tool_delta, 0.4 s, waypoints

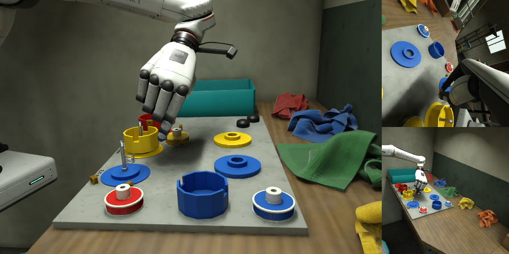R -72 208 637, -36 93 2, -10 -2 -99, 0, tips 21 53 177, 23 80 179, 9 62 95, -14 58 84, -31 58 76. Base. Camera 1095, -2 30 95, 100 5 0

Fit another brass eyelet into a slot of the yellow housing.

R446485501496515508500t501507498i501494498m500500500r500500500l501499500 B500500500
